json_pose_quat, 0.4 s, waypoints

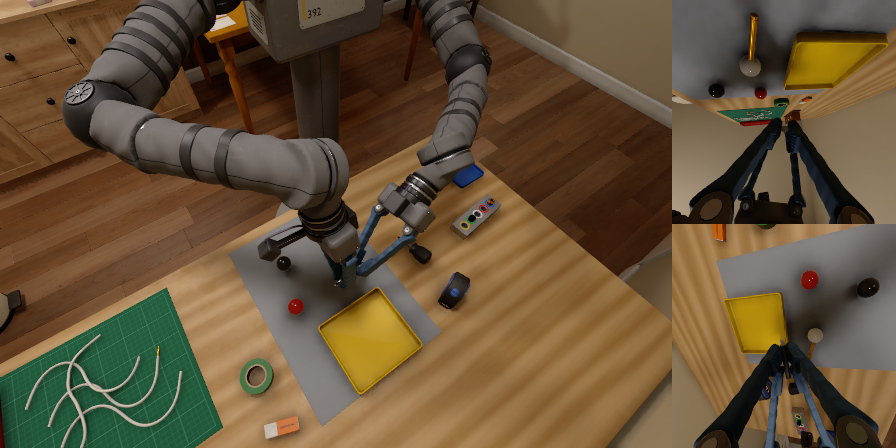R 611 -291 939, 24 8 -97, -97 -7 -24, 7. L 610 -256 937, 19 -82 -54, 97 7 24, 8. Camera 783 -417 1475, -44 28 -86, 53 85 0
{"right": {"position": [0.611, -0.291, 0.939], "rotation": [0.110, -0.728, 0.674, -0.061], "gripper": 0.007}, "left": {"position": [0.610, -0.256, 0.937], "rotation": [0.417, 0.639, 0.599, -0.242], "gripper": 0.008}}

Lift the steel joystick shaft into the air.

{"right": {"rotation": [0.110, -0.728, 0.674, -0.060], "gripper": 0.047}, "left": {"rotation": [0.417, 0.639, 0.600, -0.241], "gripper": 0.000}}
